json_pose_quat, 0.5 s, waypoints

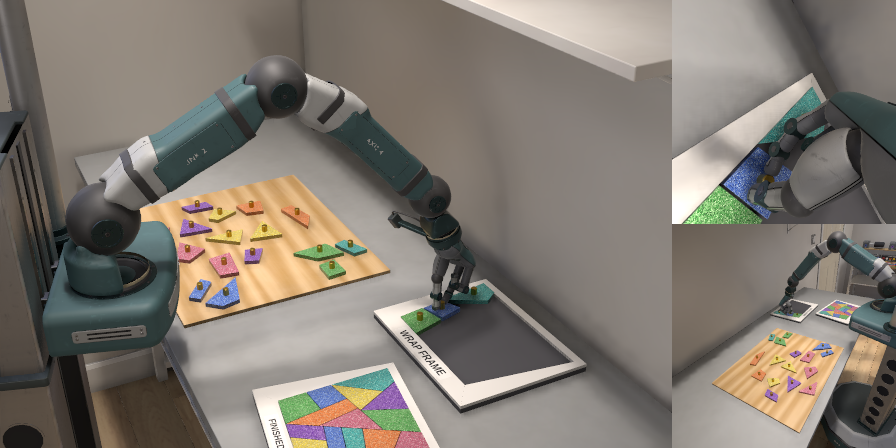R 645 127 29, -21 -28 -94, 81 48 -32, 6, tips 21 20 125, 22 42 116, 5 40 64. Base. Camera 302 -1335 985, 8 88 -46, 99 -11 -4
{"arm": {"position": [0.645, 0.127, 0.029], "rotation": [0.025, -0.479, -0.860, 0.174], "gripper": 0.006, "thumb": [0.021, 0.020, 0.125], "index": [0.022, 0.042, 0.116], "middle": [0.005, 0.040, 0.064]}, "base": [0.000, 0.000, 0.000]}

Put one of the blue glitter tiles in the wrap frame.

{"arm": {"position": [0.644, 0.129, 0.028], "rotation": [0.026, -0.482, -0.858, 0.174], "gripper": 0.000, "thumb": [0.021, 0.024, 0.125], "index": [0.022, 0.041, 0.115]}}
